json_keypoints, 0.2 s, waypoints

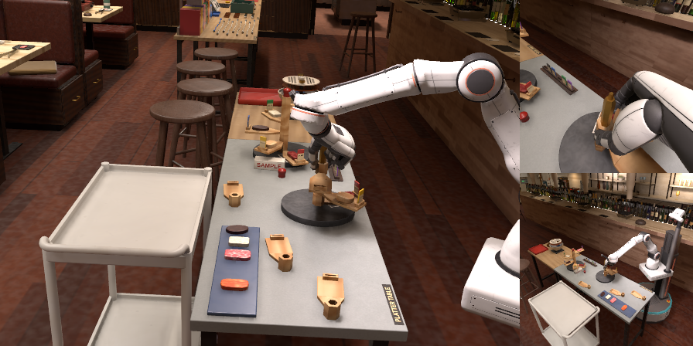R 675 -39 157, 36 -27 -89, -60 -80 0, 13, tips 21 43 177, 22 89 178, 9 64 89, -15 61 79, -31 60 72. Base. Camera 52 1447 789, 45 -80 -39, -86 -51 5
{"arm": {"points": [631.2, -6.4, 264.1, 684.7, -26.1, 157.2, 664.9, -52.5, 157.2], "thumb": [21.4, 42.7, 176.7], "index": [21.6, 89.3, 178.2], "middle": [9.2, 64.4, 88.7], "ring": [-14.7, 60.7, 79.5], "little": [-31.2, 59.8, 71.9]}, "base": [0.0, 0.0, 0.000]}

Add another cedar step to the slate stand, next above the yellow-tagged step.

{"arm": {"points": [630.1, -6.3, 241.3, 679.5, -30.6, 134.2, 667.6, -46.6, 134.2], "thumb": [24.3, 71.1, 167.7], "index": [26.6, 62.1, 169.0], "middle": [9.1, 64.5, 88.7], "ring": [-15.0, 61.2, 79.0], "little": [-30.4, 59.7, 71.9]}, "base": [-0.1, 0.0, 0.000]}
